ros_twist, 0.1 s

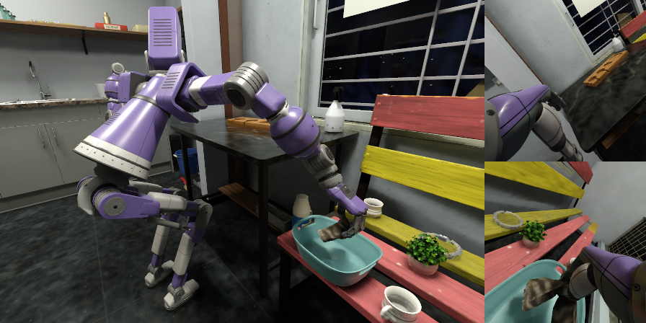R 187 -765 143, 0 0 -100, -11 -99 0, 0, tips 15 39 125, 22 51 126, 4 50 125, -12 47 122. L 318 465 503, 31 -15 -94, -85 40 -35, 88, tips 15 5 125, 21 -98 126, 4 -98 125, -12 -99 122. Base. Camera -414 -884 551, 71 62 -33, 64 -76 -3

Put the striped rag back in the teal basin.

right_twist: {linear: {x: 0.001, y: -0.001, z: -0.133}, angular: {x: 0.00, y: 0.00, z: 0.00}}
right_gripper: {position: 0.000}
right_thumb: {thumb_x: 0.000, thumb_y: 0.000, thumb_z: 0.000}
right_index: {index_x: 0.000, index_y: 0.000, index_z: 0.000}
right_middle: {middle_x: 0.000, middle_y: 0.000, middle_z: 0.000}
right_ring: {ring_x: 0.000, ring_y: 0.000, ring_z: 0.000}
left_twist: {linear: {x: 0.000, y: 0.000, z: 0.000}, angular: {x: 0.00, y: 0.00, z: 0.00}}
left_gripper: {position: 0.089}
left_thumb: {thumb_x: 0.000, thumb_y: 0.000, thumb_z: 0.000}
left_index: {index_x: 0.000, index_y: 0.000, index_z: 0.000}
left_middle: {middle_x: 0.000, middle_y: 0.000, middle_z: 0.000}
left_ring: {ring_x: 0.000, ring_y: 0.000, ring_z: 0.000}
cmd_vel: {linear: {x: 0.000, y: 0.000}, angular: {z: 0.00}}
